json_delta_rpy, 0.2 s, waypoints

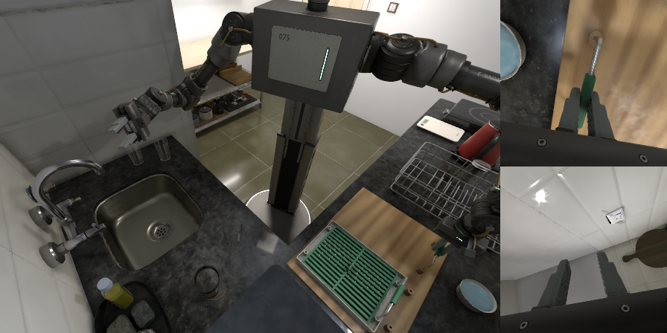R 618 -315 1256, 86 48 18, 4 28 -96, 36. L 290 622 931, 0 0 -100, -36 -93 0, 12. Base. Camera 876 198 1637, -63 -31 -72, -46 89 3

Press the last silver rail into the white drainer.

{"right": {"position": {"x": 0.3, "y": -0.2, "z": -0.3}}, "left": {"position": {"x": 0.2, "y": 0.0, "z": -0.2}, "grip": 0.00}}
